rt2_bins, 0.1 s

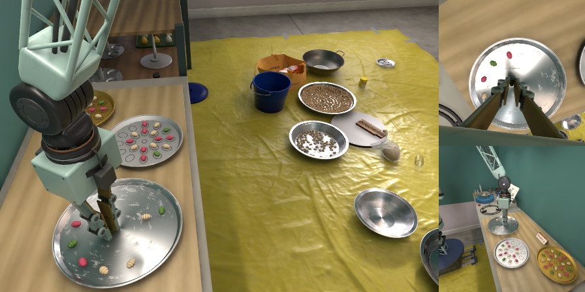R 383 735 40, 0 0 -100, 85 -53 0, 14. Camera -53 538 658, 73 -8 -68, -11 -99 0

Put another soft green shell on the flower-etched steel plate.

0 128 128 134 128 128 128 235
